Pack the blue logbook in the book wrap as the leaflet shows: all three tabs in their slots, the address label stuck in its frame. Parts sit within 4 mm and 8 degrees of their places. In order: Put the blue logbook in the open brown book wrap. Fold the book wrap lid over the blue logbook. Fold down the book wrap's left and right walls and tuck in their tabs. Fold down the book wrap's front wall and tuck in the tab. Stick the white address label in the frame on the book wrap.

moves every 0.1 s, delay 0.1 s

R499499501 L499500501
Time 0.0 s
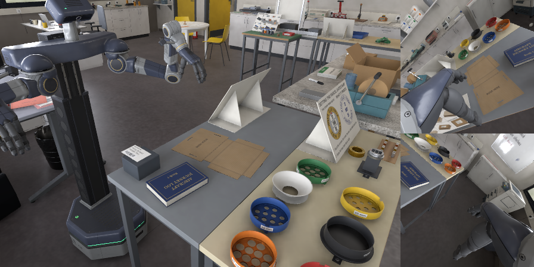C530 R367600412500600500582500443096t515488623i521606624m504606625r487607622l472604602e293595460 L489600555500600500418500557096t515512623i521394624m504394625r487393622l472396602e464612614

R499497501 L499497501
R500492502e501493499 L500492501e500493500
R500485502e501485500 L500485502e500486500
R499479502e502480499 L499479502e500481499
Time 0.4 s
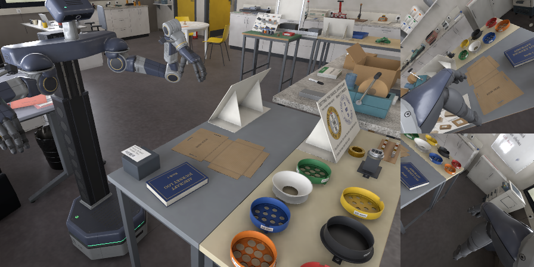C530 R367597412500600500582500443096t515488623i521606624m504606625r487607622l472604602e293593460 L489597555500600500418500557096t515512623i521394624m504394625r487393622l472396602e464610614

R499474502e503477499 L499475502e501476498
R500477501e502479499 L499478501e501479499
R500482501e502483499 L500483501e500483500
R500482501e501483499 L500483501e500483500
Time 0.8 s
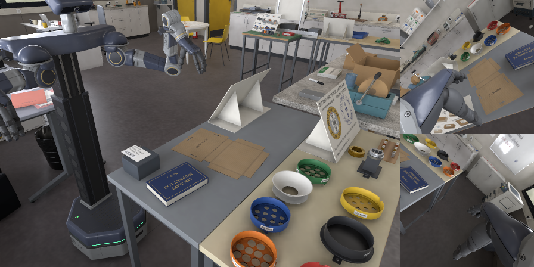C530 R367587412500600500582500442096t515488623i521606624m504606625r487607622l472604602e294582460 L489587555500600500418500557096t515512623i521394624m504394625r487393622l472396602e464599614

R500482501e501483499 L500482502e500483500
R499483502e500483500 L499483502e500484500
R499483502e500484500 L499484502e500485500
R499484502e501485499 L499484502e500485500
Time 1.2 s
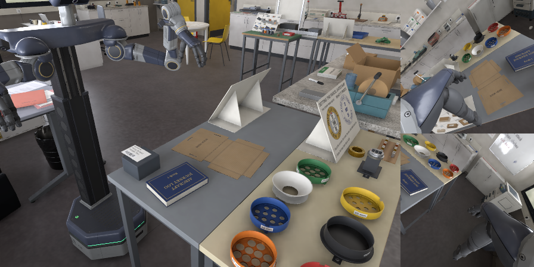C530 R367579412500600500582500442096t515488623i521606624m504606625r487607622l472604602e294575460 L489579555500600500418500557096t515512623i521394624m504394625r487393622l472396602e464591614

R499483501e502484499 L500483501e500484499
R500483501e501484499 L500484501e500484499
R500484502e501484499 L499485501e499485500
R500483502e500483500 L499484502e499484501
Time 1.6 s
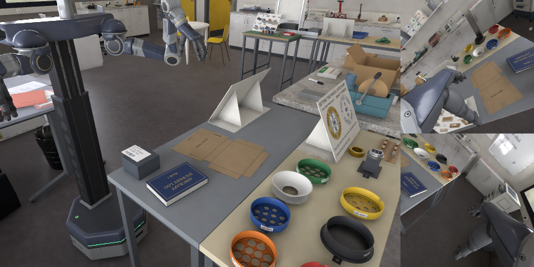C530 R367573412500600500582500443096t515488623i521606624m504606625r487607622l472604602e294569460 L489573555500600500418500557096t515512623i521394624m504394625r487393622l472396602e464586614

R499485501e499484500 L499485502e499485501
R499492502e500491500 L499492502
hold
hold
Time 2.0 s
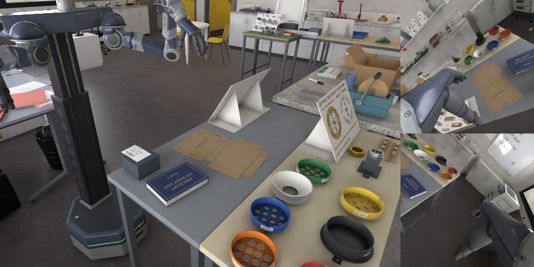C530 R367568413500600500582500442096t515488623i521606624m504606625r487607622l472604602e293563460 L489569555500600500418500557096t515512623i521394624m504394625r487393622l472396602e464580614

hold
hold
hold
B503502500
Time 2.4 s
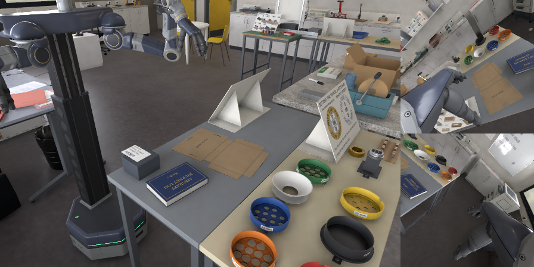C530 R367568412500600500582500443096t515488623i521606624m504606625r487607622l472604602e293563460 L489569555500600500418500557096t515512623i521394624m504394625r487393622l472396602e464580614

B509506500
R501499501 B518512501
B528518501
B536523501
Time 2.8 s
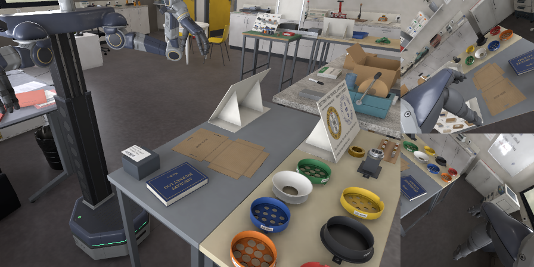C530 R375568412500600500582500443096t515488623i521606624m504606625r487607622l472604602e303563460 L497568555500600500418500557096t515512623i521394624m504394625r487393622l472396602e472580614

L506502501 B542527501
B547531501
B550533501
B551533502
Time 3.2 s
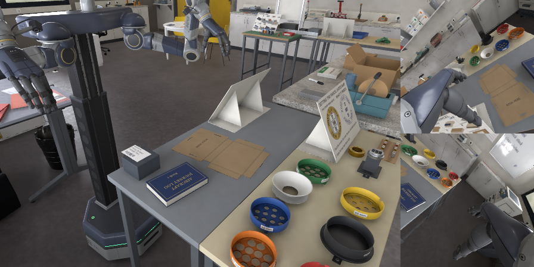C530 R398568411500600500582500443096t515488623i521606624m504606625r487607622l472604602e321563459 L520569554500600500418500557096t515512623i521394624m504394625r487393622l472396602e490580614

B551533502
B549532501
B546530501
B541526501
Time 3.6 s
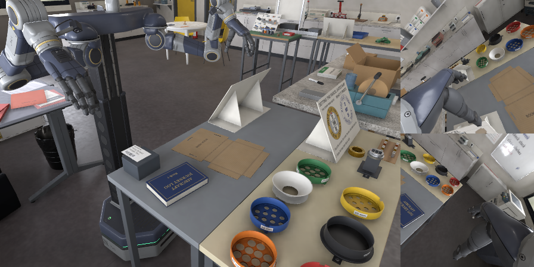C530 R429568411500600500582500443096t515488623i521606624m504606625r487607622l472604602e354563458 L549569554500600500418500557096t515512623i521394624m504394625r487393622l472396602e523580613

B534522501
B526517501
B518512501
B508505500
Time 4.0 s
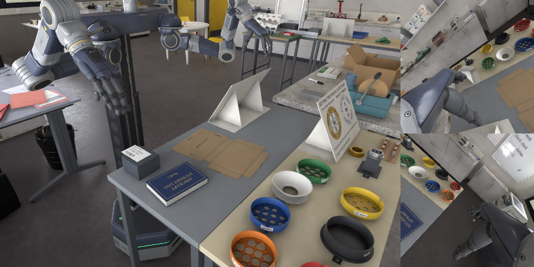C530 R443568411499600500583500444096t515488623i521606624m504606625r487607622l472604602e366563458 L564569554499600500417499556096t515512623i521394624m504394625r487393622l472396602e535580613

hold
hold
hold
hold
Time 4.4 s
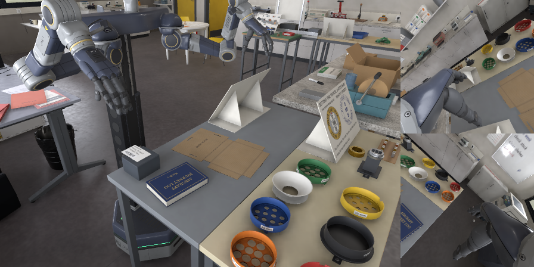C530 R442568411500600500582500443096t515488623i521606624m504606625r487607622l472604602e369563457 L563568554500600500417500556096t515512623i521394624m504394625r487393622l472396602e537580613

hold
hold
hold
hold
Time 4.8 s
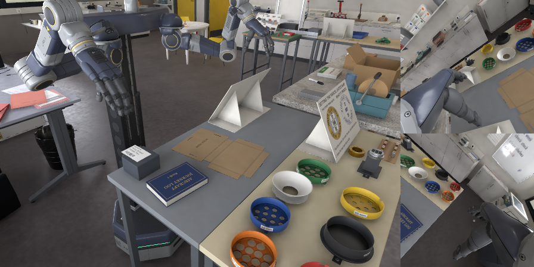C530 R444568410500600500583500444096t515488623i521606624m504606625r487607622l472604602e369563457 L564569554500600500417499556096t515512623i521394624m504394625r487393622l472396602e538580613

hold
R502513506503508500500t500501500i500499500m500499500r500499500l500499500 L488513488499494503500t500499500i500501500m500501500r500501500l500501500e499505496
R506528510506516499500t500505501i500498501r500497500l500498501 L479528475499488506500t500495501i500502501r500503500l500502501e498510490
R507533512507519499500t500502501m500498500 L476534470499487506500t500498501m500502500e498510488
